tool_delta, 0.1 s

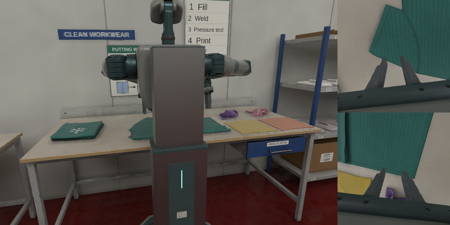R 317 375 1646, 4 98 -17, -22 17 96, 46. L -209 409 1662, 0 100 0, 23 0 -97, 38. Base. Camera 1285, 0 24 97, 100 2 0

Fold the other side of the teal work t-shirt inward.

R500499499500500500500 L500501499500500500500 B513501501
